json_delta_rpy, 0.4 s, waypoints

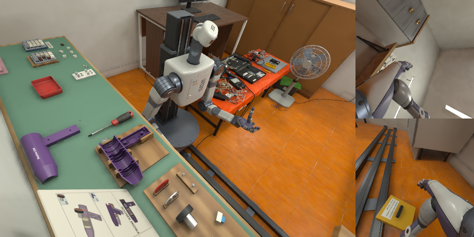R 402 -218 187, 15 36 -92, 90 -44 -3, 96, tips 15 -25 116, 21 118 117, 4 119 118, -13 119 114, -28 116 93. L 505 117 743, 9 -7 99, -70 71 11, 96, tips 15 24 116, 21 -118 117, 4 -118 118, -13 -119 114, -29 -115 94. Base. Camera 649 -745 1399, -44 53 -73, 65 74 14

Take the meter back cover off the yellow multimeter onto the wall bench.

{"right": {"position": {"x": -0.1, "y": 4.1, "z": -85.0}, "rotation": {"roll": 0.8, "pitch": 1.3, "yaw": -0.8}, "thumb": {"thumb_x": 0.0, "thumb_y": -0.5, "thumb_z": -0.7}, "index": {"index_x": 0.0, "index_y": 0.0, "index_z": -0.5}, "middle": {"middle_x": 0.0, "middle_y": 0.0, "middle_z": 0.1}, "ring": {"ring_x": -0.1, "ring_y": -0.4, "ring_z": -0.5}}, "left": {"position": {"x": 0.4, "y": -0.1, "z": -69.5}, "thumb": {"thumb_x": 0.0, "thumb_y": 0.2, "thumb_z": -0.1}, "index": {"index_x": -0.1, "index_y": -0.1, "index_z": 0.1}, "middle": {"middle_x": -0.4, "middle_y": 0.2, "middle_z": -0.4}, "ring": {"ring_x": 0.1, "ring_y": 0.3, "ring_z": 0.3}}}
